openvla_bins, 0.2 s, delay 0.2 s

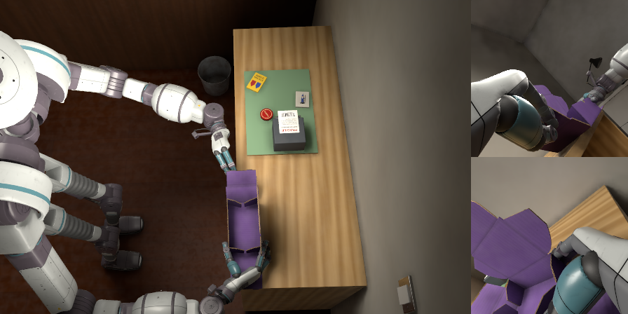R 38 315 1563, -1 -80 61, 100 0 1, 119, tips 22 -15 151, 31 128 154, 7 122 155. L -17 59 1669, 41 91 9, 0 -10 100, 0, tips 21 -50 153, 30 -65 154, 6 -63 154. Base. Camera 2393, -3 -42 -91

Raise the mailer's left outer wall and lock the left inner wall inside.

128 128 128 128 128 128 225 128 128 128 128 128 128 128 128 128 138 131 119 135 127 128 0 128 128 128 128 128 128 128 128 128 128 128 128
